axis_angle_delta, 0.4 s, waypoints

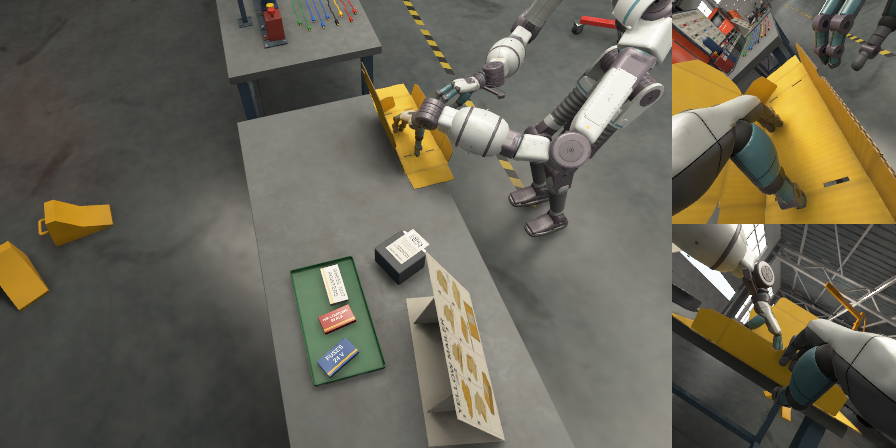R 607 -48 837, 74 16 -65, 64 13 76, 41, tips 21 27 153, 30 88 154, 6 88 154. L 780 57 820, 13 1 -99, -18 98 -2, 119, tips 22 13 151, 30 -129 153, 6 -130 154. Base. Camera 1249 1320 2149, -7 -58 -81, -97 22 -8

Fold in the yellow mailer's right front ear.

right position: 0.3 -3.6 1.2; rotation: -0.29 0.88 0.36 10.6; gripper: 5.2; thumb: 0.0 -0.6 0.0; index: 0.0 0.7 0.0; middle: 0.0 0.6 0.0
left position: -0.1 0.0 -1.4; rotation: 0.66 0.75 -0.04 1.0; gripper: 10.7; thumb: 0.4 -0.4 0.1; index: 0.0 -0.1 0.1; middle: 0.2 0.4 0.1
base: 0.0 0.0 0.0
